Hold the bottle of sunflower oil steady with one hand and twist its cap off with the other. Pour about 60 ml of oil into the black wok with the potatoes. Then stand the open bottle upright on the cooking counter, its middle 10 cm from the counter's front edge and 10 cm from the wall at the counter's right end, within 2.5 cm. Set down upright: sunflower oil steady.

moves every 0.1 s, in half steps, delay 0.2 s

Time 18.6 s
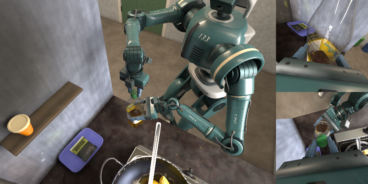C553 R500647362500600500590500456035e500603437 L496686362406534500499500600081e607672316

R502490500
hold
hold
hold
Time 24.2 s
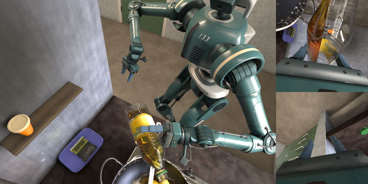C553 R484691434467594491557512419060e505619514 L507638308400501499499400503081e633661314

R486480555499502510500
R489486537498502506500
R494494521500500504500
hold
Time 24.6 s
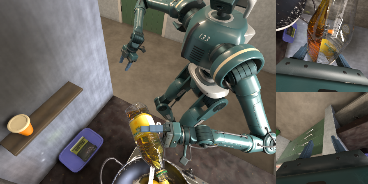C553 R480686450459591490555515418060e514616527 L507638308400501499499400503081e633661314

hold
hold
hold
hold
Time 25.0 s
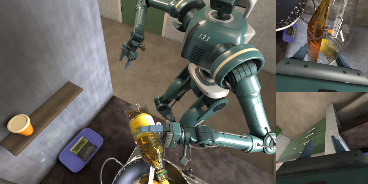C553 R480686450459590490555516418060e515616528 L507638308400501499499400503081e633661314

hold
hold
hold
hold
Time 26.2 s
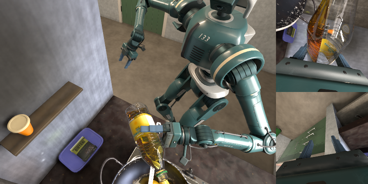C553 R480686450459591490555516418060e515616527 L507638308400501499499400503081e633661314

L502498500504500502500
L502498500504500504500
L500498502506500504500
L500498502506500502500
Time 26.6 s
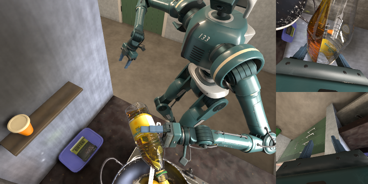C553 R480686450459591490555516418060e515616527 L507638308400500499500400500081e633661315

L500498500504500502500
L500498500504500502500
hold
L500498502502500502500
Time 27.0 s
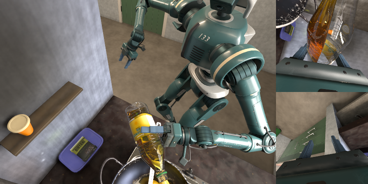C553 R480686450459591490555516418060e515616527 L507638308400498499502400496081e633662316

hold
L500498500
hold
hold
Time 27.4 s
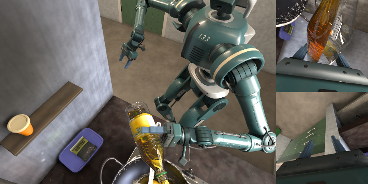C553 R480686450459591490555516418060e515616527 L507638308400498499502400495081e633662316

hold
hold
hold
hold
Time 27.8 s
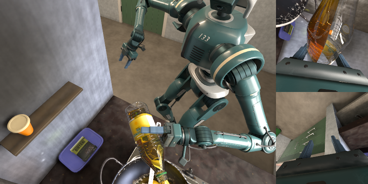C553 R480686450459591490555516418060e515616527 L507637308400498499502400495081e633662316

hold
hold
hold
hold
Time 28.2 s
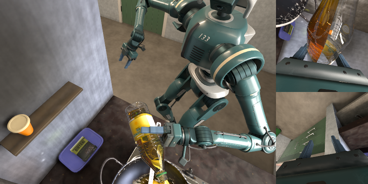C553 R480686450459591490555516418060e515616527 L507637308400498499502400495081e633662316

hold
hold
hold
hold
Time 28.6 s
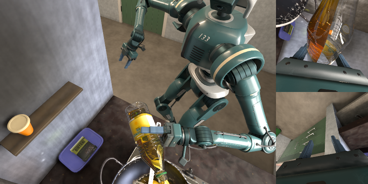C553 R480686450459591490555516418060e515616527 L507637308400498499502400495081e633662316

hold
hold
hold
hold
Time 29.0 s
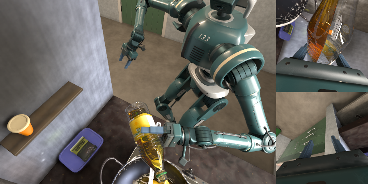C553 R480686450459591490555516418060e515616527 L507637308400498499502400495081e633662316

hold
hold
hold
hold
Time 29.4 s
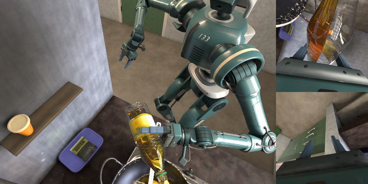C553 R480686450459591490555516418060e515616527 L507637308400498499502400495081e633662316

hold
hold
hold
hold
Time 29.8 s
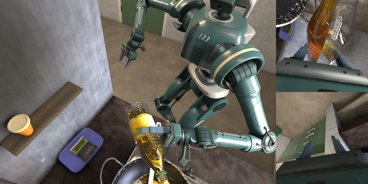C553 R480686450459591490555516418060e515616527 L507637308400498499502400495081e633662316

hold
hold
hold
hold
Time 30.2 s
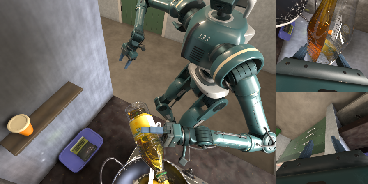C553 R480686450459591490555516418060e515616527 L507637308400498499502400495081e633662316

hold
hold
hold
hold
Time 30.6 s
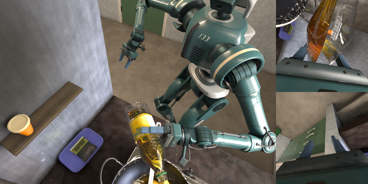C553 R480686450459591490555516418060e515616527 L507637308400498499502400495081e633662316

hold
hold
L500500500494500496500
L500500500488500495500
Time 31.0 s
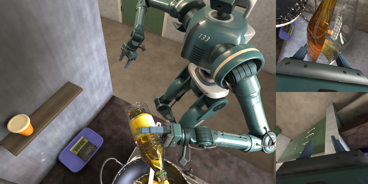C553 R480686450459591490555516418060e515616527 L507637308400498499502400495081e633662316

L502498500479500494500
L502498500475500492500
L500492500471500490500
L500488500469500488500e492484481
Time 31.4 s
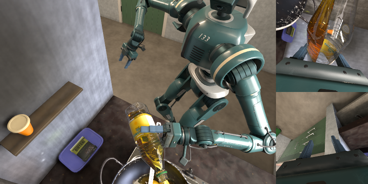C553 R480686450459591490555516418060e515616527 L507638308400502499498400506081e633659313

L496486504467500489500e488486481
L493488513467500489500e480488478
L482494526467502489500e466496477
L471498540469502488500e450504478
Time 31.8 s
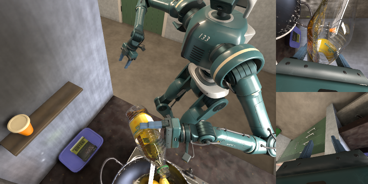C553 R480686450459590490555516418060e515616527 L506635308401510497489405530081e630656309

L459502558469502490500e430512482
L452506570467504491500e413520487
L446512577467504489500e399524494
L442514581467504489500e390526505
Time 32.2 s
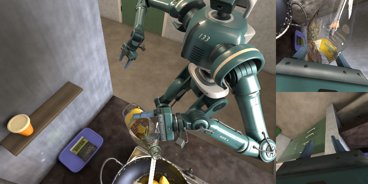C553 R480686450459590490555516418060e515616527 L497636320402519494481419555081e616659305

L443514583469506490500e389526519
L445516583469506490500e392526531
L449524582467508489500e403522538
L452534580467508491500
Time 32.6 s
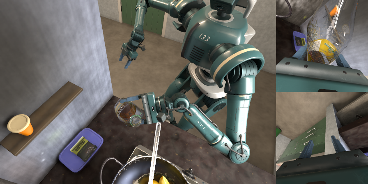C553 R480686450459591490555516418060e515616527 L485639337404526491476438574081e592665308

L460544577467510493500
L466554575469512492500
L472566571469514492500
L477574568469514492500
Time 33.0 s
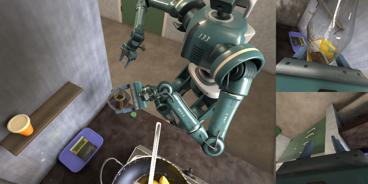C553 R480686450459591490555516418060e515616527 L476647352405529490477458588081e578668317

L481580566469514492500
L483582564469516492500
L485586561473514494500
L487586557478510496500e495522541
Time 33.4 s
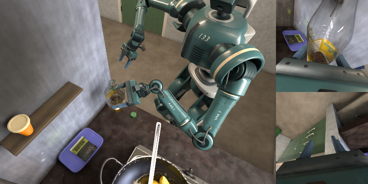C553 R480686450459591490555516418060e515616527 L471666368406533492486484598081e574671323

L488584549484506497500e498522544
L491576539490502497500e499520540
L494564525494500498500
L497552512
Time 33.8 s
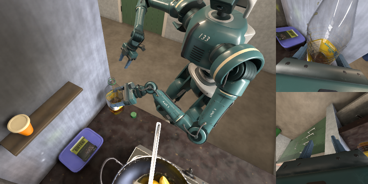C553 R480686450459591490555516418060e515616527 L468682378406533492491497600081e573676332

L500538504
L502528502
L500514500
L500504500500500498500
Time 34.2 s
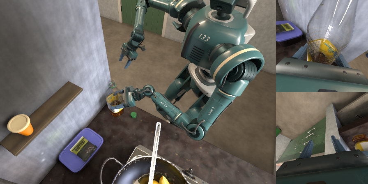C553 R480686450459591490555516418060e515616527 L467693381406533492491499600081e575678335

hold
R500500500
L502504498500500498529
hold
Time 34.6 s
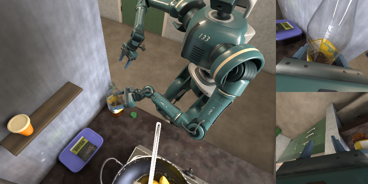C553 R480686450459590490555516418060e515616527 L467693381406534492491500600081e574678335

hold
L500500500
hold
hold
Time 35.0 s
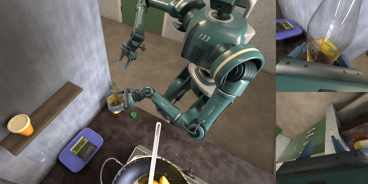C553 R480686450459591490555516418060e515616528 L467694381406534492491500600110e575677335

hold
L512496501
L532492503
L559488505
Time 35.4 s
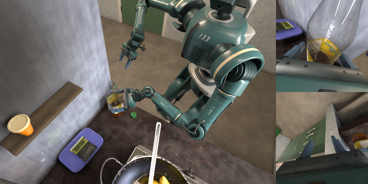C553 R480686450459591490555516418060e515616528 L468694381406534492491500600110e575678335

L583480507
L591464509
L587448507
L575440506
